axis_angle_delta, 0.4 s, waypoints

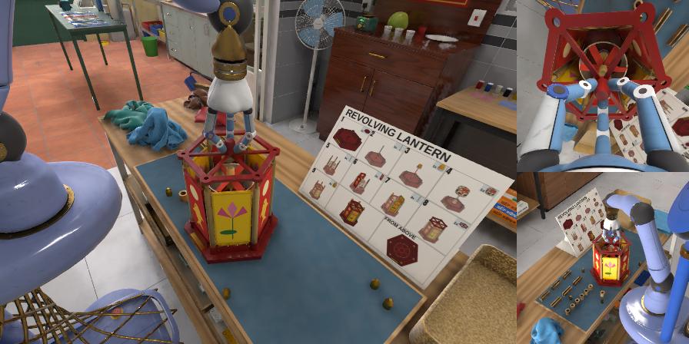R 448 -167 1078, -2 2 -100, 100 -3 -2, 18, tips 0 -18 146, 14 8 146, -14 8 146. Base. Camera 187 -594 1396, 49 61 -62, 80 -60 4

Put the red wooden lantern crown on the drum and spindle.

position: 0.0 0.0 -1.2; rotation: -0.67 -0.46 0.58 0.3; gripper: 0.3; thumb: 0.0 1.8 -0.9; index: -2.1 -1.4 -1.5; middle: 2.0 -1.4 -1.3
base: 0.0 0.0 0.0
